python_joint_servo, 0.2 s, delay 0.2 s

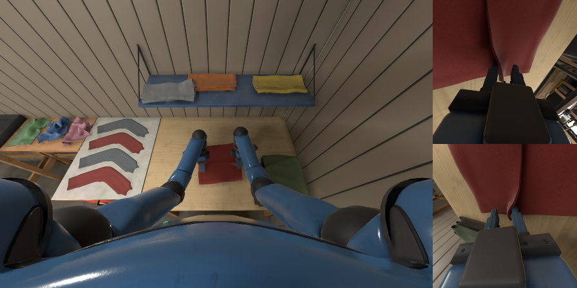R joints -10 22 66 2 -112 -84, 464 -138 32, -41 -4 -91, 91 8 -42, 30. L joints -15 20 68 9 -111 -68, 444 82 32, -42 -3 -91, -91 -8 42, 30. Torso joints 727. Base. Head 0 58. Camera 101 0 859, 53 0 -85, 0 -100 0
right.servo_j([-0.179, 0.377, 1.147, 0.040, -1.950, -1.470])
right.gripper.move(0.030)
left.servo_j([-0.269, 0.344, 1.195, 0.154, -1.941, -1.192])
left.gripper.move(0.030)
torso.move(0.727)
base.move(0.000, 0.000, 0.000)
head.move(0.000, 1.012)

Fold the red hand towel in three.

right.servo_j([-0.199, 0.229, 1.395, 0.018, -1.791, -1.455])
left.servo_j([-0.302, 0.206, 1.425, 0.068, -1.787, -1.177])
